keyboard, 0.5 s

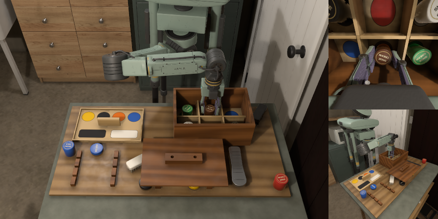R 177 1034 990, 0 100 0, -100 0 1, 42. Base. Camera 1097, -1 72 69, 100 1 0

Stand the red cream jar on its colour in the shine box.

> f1 z15
